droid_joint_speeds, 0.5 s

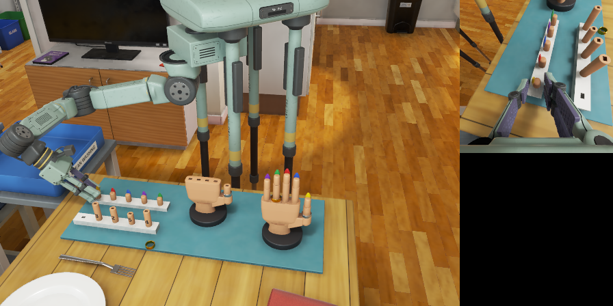R joints 31 82 -80 92 125 -102 93, 611 200 859, -61 28 -74, 42 91 0, 28. Torso joints 606. Base. Camera 683 1257 1622, -37 -74 -55, -88 47 -3

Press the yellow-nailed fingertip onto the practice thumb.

[0.00, -0.01, 0.00, 0.04, -0.01, 0.02, 0.03, 1.00, 0.000, 0.000, 0.000, 0.000]
